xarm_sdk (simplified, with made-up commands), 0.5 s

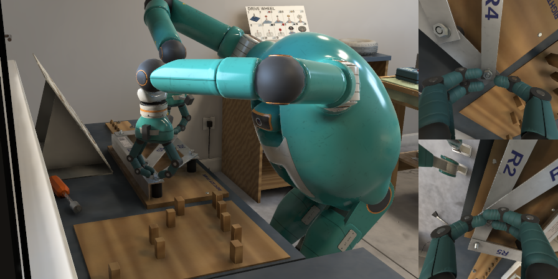R 380 -123 59, 1 -1 -100, 92 40 0, 0, tips 0 -11 129, 12 0 127, -12 13 132. L 520 173 57, 0 0 -100, -69 72 0, 16, tips 0 18 130, 12 -18 131, -12 -14 129. Base. Camera 830 1262 504, -36 -88 -30, -93 37 1
right.set_servo_cartesian([380.5, -122.7, 58.9, 179.8, 0.4, 113.4])
right.set_gripper_position(2)
right.move_thumb(0.0, -10.8, 129.5)
right.move_index(11.5, 0.2, 126.5)
right.move_middle(-11.5, 13.0, 131.8)
left.set_servo_cartesian([519.7, 172.8, 57.5, -179.9, -0.2, -136.1])
left.set_gripper_position(110)
left.move_thumb(0.0, 17.7, 129.6)
left.move_index(11.5, -17.7, 130.9)
left.move_middle(-11.5, -13.9, 129.2)
base.move(0.0, 0.0, 0.0)

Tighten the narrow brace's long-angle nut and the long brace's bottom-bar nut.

right.set_servo_cartesian([386.5, -122.3, 58.3, 179.9, 0.0, 54.6])
right.set_gripper_position(0)
right.move_thumb(0.0, -1.5, 123.2)
right.move_index(11.5, -0.5, 126.2)
right.move_middle(-11.5, 1.4, 125.9)
left.set_servo_cartesian([520.0, 172.7, 57.3, -179.9, -0.3, -136.1])
left.set_gripper_position(113)
left.move_thumb(0.0, 17.5, 129.3)
left.move_index(11.5, -17.2, 130.7)
left.move_middle(-11.5, -16.3, 130.4)
base.move(0.1, 0.1, 0.0)
